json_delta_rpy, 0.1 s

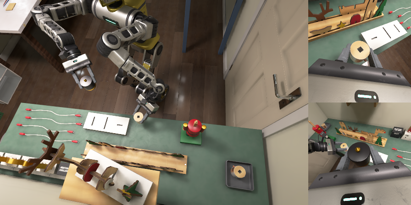R 489 177 293, 43 71 -55, 85 -52 0, 56. L 462 408 94, 75 -18 -64, -24 -97 -1, 50. Base. Camera 621 714 941, -29 -30 -91, -55 83 -10

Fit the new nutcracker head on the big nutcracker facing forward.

{"right": {"grip": 0.38}, "left": {"position": {"x": -5.5, "y": -5.8, "z": 8.0}, "rotation": {"roll": 0.5, "pitch": 1.5, "yaw": -2.6}, "grip": 0.32}}
